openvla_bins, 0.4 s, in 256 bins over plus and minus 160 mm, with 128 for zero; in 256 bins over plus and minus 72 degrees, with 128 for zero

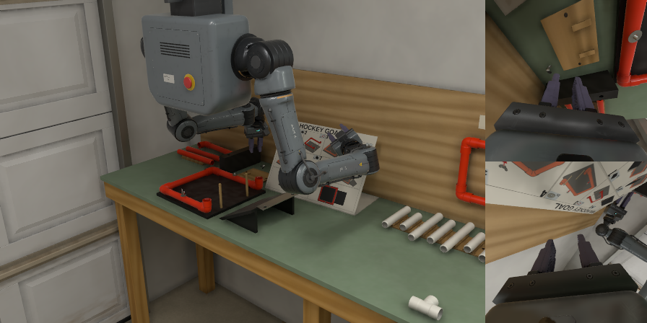R 347 -107 1888, -18 -45 88, -80 59 14, 44. L 56 -57 2254, -2 82 57, -97 13 -22, 27. Base. Camera 873, -4 -93 -36

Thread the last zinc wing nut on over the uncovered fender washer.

128 128 128 128 128 128 119 132 132 136 128 128 128 74 128 128 128
